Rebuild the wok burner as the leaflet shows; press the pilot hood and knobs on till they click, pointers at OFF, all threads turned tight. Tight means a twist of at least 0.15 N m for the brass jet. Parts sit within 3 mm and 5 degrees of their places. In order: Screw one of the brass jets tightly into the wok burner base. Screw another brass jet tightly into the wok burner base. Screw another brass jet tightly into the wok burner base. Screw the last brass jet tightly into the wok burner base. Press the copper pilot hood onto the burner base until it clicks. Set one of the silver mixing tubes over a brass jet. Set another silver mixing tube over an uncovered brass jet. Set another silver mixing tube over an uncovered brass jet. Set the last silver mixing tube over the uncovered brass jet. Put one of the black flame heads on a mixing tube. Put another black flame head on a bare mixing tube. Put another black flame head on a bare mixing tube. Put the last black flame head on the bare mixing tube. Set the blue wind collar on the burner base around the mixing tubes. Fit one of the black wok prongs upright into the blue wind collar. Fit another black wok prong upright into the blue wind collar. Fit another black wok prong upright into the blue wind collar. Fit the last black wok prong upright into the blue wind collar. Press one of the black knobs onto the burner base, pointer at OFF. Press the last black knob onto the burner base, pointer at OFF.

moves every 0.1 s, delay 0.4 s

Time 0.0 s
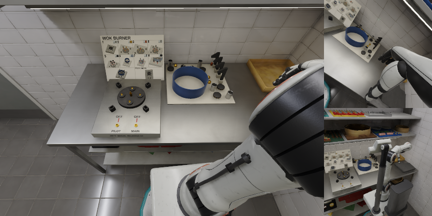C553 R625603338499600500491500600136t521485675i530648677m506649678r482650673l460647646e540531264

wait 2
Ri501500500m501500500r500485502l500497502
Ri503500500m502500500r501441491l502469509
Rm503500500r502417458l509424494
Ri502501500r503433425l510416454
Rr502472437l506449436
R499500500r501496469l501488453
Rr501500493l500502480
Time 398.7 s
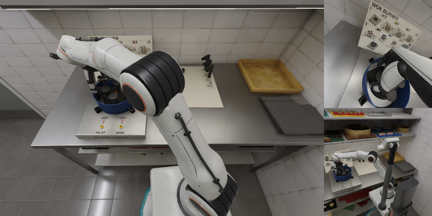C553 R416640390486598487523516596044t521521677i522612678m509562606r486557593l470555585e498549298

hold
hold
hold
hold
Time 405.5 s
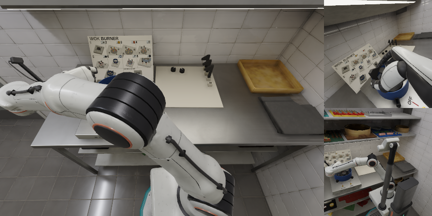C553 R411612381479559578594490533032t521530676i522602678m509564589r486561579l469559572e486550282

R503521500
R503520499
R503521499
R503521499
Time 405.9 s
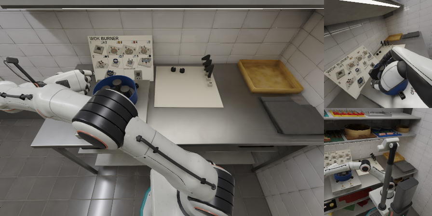C553 R406617383493557582598490516032t521530676i522602678m509564589r486561579l469559572e474564287

R503517499
R503513499
R502506499
R502501499
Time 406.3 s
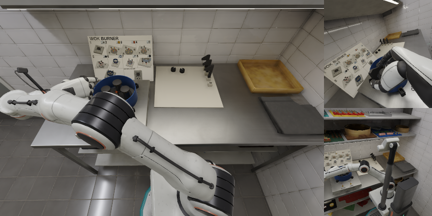C553 R407627384493557582598490515032t521530676i522602678m509564589r486561579l469559572e472566288

hold
hold
R502498499
R503498499
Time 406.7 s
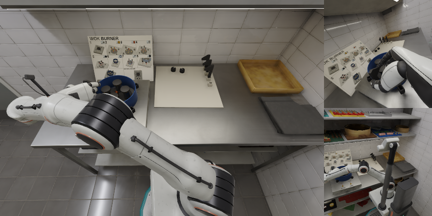C553 R408634384493557582598490516032t521530676i522602678m509564589r486561579l469559572e471568288

R504499499
R504499500
R504498500
hold
R503498499
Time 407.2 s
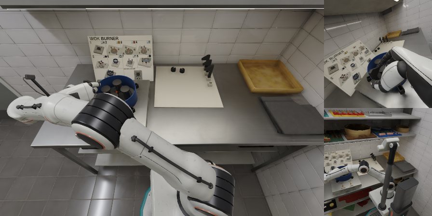C553 R408633384493557582598490516032t521530676i522602678m509564589r486561579l469559572e471567288

R502498499
Rt504519497
hold
hold
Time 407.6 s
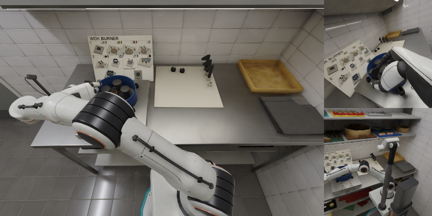C553 R409634384493557582598490516032t521530676i522602678m509564589r486561579l469559572e472566288

R502499499
R503499499
R503498499
R503498499
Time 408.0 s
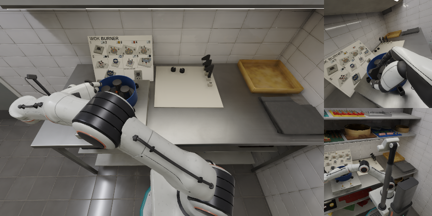C553 R409634384493557582598490516032t522530677i522602678m509564589r486561579l469559572e472566288

hold
hold
hold
R503498500
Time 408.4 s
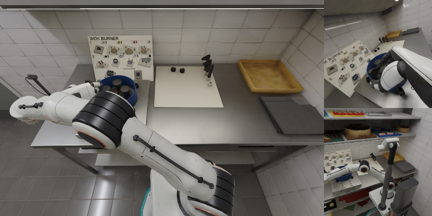C553 R410634384492557582598490516032t523529677i522601678m509564589r486561579l469559572e472566288

R504498500t501519496
hold
hold
hold
R497499498
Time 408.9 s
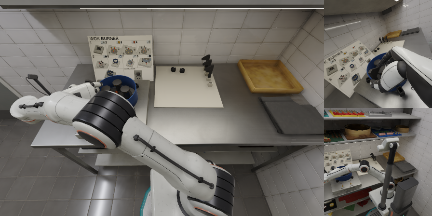C553 R410634384492557582598490516032t523529677i522601678m509564589r486561579l469559572e473566288

R493499497500499500500
R494499496498495500500
R498499495496489500500
R501499494494484499500
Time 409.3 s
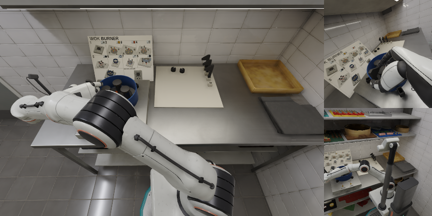C553 R411633384493557582598490516032t522530677i522601678m509564589r486561579l469559572e473565288

R503500493493481498500
R504501494492481497500
R503501495491482497500
R501501496491483496500
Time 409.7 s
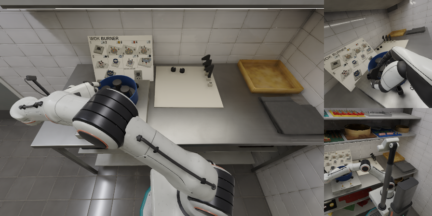C553 R408634383484560578596490527032t521530677i522601678m509564589r486561579l469559572e475563287

R500501497491484495500
R500502499490485494500
R499501499491486494500
R500501499493488495500
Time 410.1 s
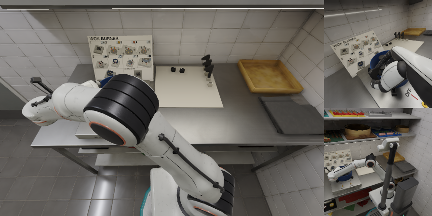C553 R407636380467569564584491553032t521530677i522601678m509564589r486561579l469559572e486551284

R501500498495491496500
R503499497497495498500
R504498496498499499500
R505498495498501498500
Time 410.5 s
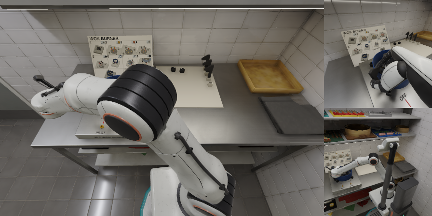C553 R406639379462580546570492571032t521530677i522601678m509564589r486561579l469559572e493546283

R505496495497501496500
R506495495497501495500
R506496495496501495500
R505496495496501495500
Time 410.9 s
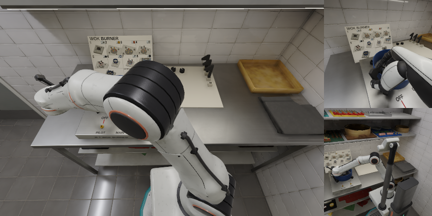C553 R407639377462583540565493576032t521530677i522601678m509564589r486561579l469559572e496544283

R505496495496501494500
R505496494497501494500
R505496494497501495500
R505497495496501495500
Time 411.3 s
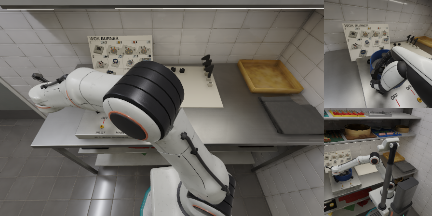C553 R409638375469588536566492575032t522530677i522601678m509564589r486561579l469559572e496544283

R505497495496501495500
R505496495497500495500
R504496496497500496500
R503497497
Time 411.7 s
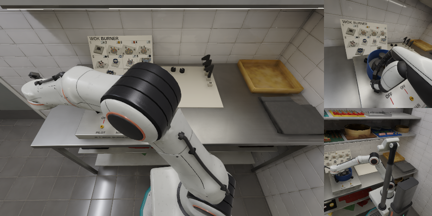C553 R411638373477592532566491574032t522530677i522601678m509564589r486561579l469559572e495545283

hold
R501498499
hold
hold
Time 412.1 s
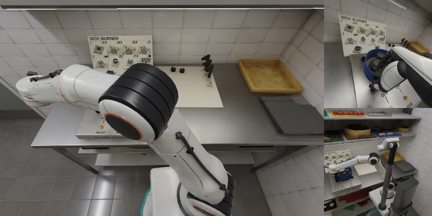C553 R413637371483595528566490575031t522530677i522601678m509564589r486561579l469559572e494546284

hold
R501494500
R500490501499501500500
R500484501498503501500
R501482500498504501500
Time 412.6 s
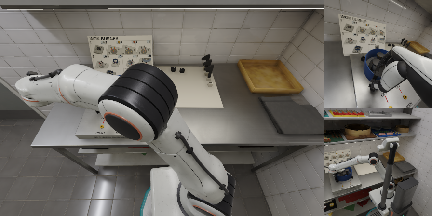C553 R413637371483595528566490574031t523531676i522601678m509564589r486561579l469559572e493546284

R505485497499503501500
R509492493499502501500
R511496492
R510498492
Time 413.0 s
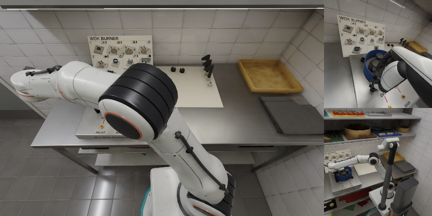C553 R412633371483595526568492573031t522530676i522601678m509564589r486561579l469559572e493546284

R506499495
hold
hold
hold
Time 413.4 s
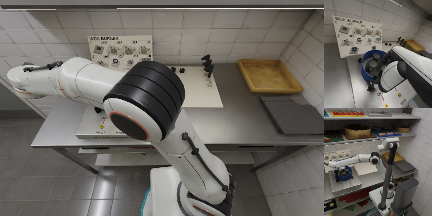C553 R416630369483595526570493571031t522530676i522601678m509564589r486561579l469559572e496544283

hold
R502500500500498501500t500519497i501483497
R502501500501497502500
R503501500502496503500
R502502499502496503500
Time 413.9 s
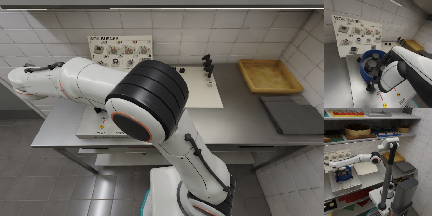C553 R416630368483595526570493571031t522530676i522601678m509564589r486561579l469559572e497543282

R502503499
R502505499
R501507500
R501509499
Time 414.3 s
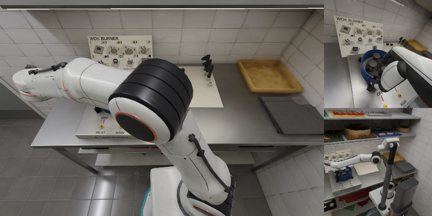C553 R416631368480594526567494574031t521530677i521602678m509564589r486561579l469559572e499542281

R502509499499500500500
hold
hold
Rt499517496i503481496
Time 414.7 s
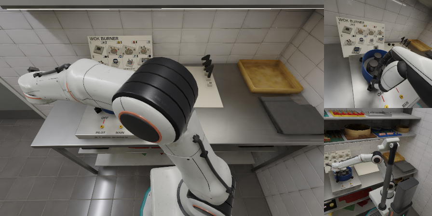C553 R416633369478594527566494575031t522531677i521602678m509564589r486561579l469559572e500542281

hold
R502496500t499517496i502487497
R502493500
hold
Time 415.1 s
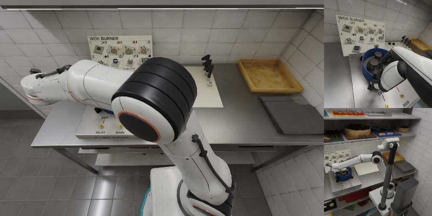C553 R416635368477594526566495575030t523531677i521600678m509564589r486561579l469559572e500542281

hold
hold
R501497499
R501496498500500499500
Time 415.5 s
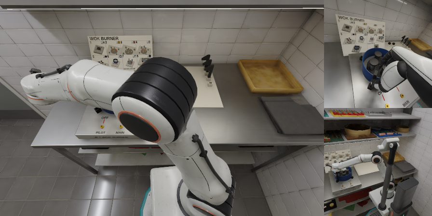C553 R416634368477594526566495575028t521531676i521597677m509564589r486561579l469559572e500542281

R503496497499500498500
R504497497498500497500
R504498497498500497500
R504498497498500497500
hold
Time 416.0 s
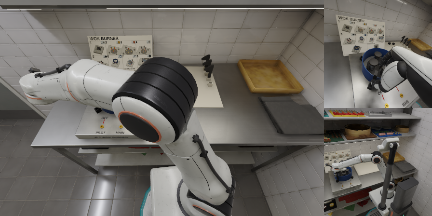C553 R416634368478594526566495575028t521532676i521597677m509564589r486561579l469559572e500542281

hold
hold
R502499500501502500500
R501499499501503500500
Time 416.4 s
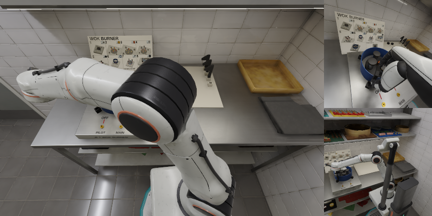C553 R418633366481596522566495575027t521532676i521597677m509564589r486561579l469559572e500542281

R500498498500504500500
R499498499500505499500
R499498499500505499500
R499499498501504500500
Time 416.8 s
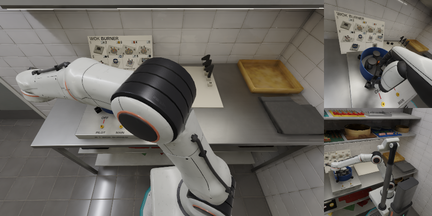C553 R418633366482596522567495574027t521532676i521597677m509564589r486561579l469559572e499542281

hold
hold
hold
R502497501500500500500
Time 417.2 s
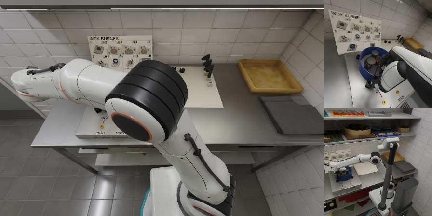C553 R417633366484596523571495570027t520532676i521597677m509564589r486561579l469559572e497544282

R502496502499500501500
R502494502t502517497i502489498
R503494501500500502500
R503494501500500502500
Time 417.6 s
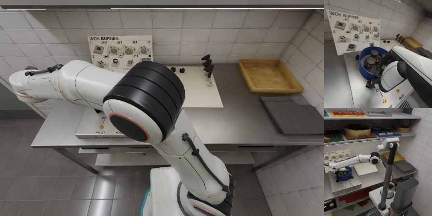C553 R417634366484596524573495569026t520533676i522596677m509564589r486561579l469559572e496544282

R503495502499500502500
R502495503
R502495502500500502500
R502494502500500502500
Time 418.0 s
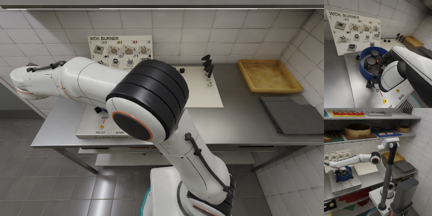C553 R417632366481596523573498568026t521533676i522597677m509564589r486561579l469559572e497543282

hold
R502496501
hold
hold
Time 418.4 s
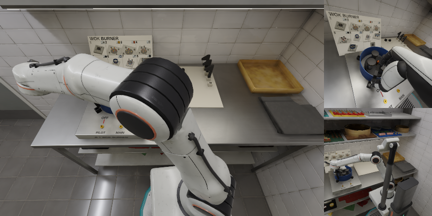C553 R417631367478595521573501569026t521533676i522597677m509564589r486561579l469559572e499543282

hold
R503498499501499501500
R504498498503498502500
R506498496504497503500
R506499495505496504500
